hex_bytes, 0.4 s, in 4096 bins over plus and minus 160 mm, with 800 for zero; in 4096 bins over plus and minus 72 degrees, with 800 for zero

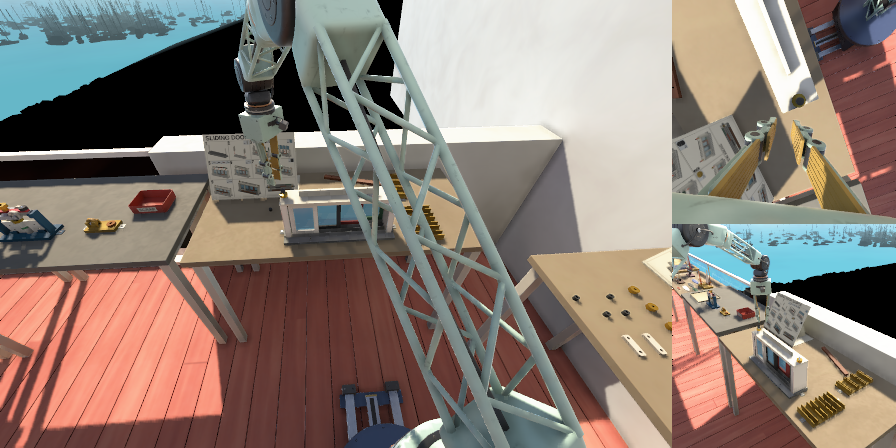R -232 533 816, 0 100 -1, -44 -1 -90, 31. Base. Camera 783, 0 69 72, 100 0 0

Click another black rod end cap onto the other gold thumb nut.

4EA679B1F800800800D39800800800
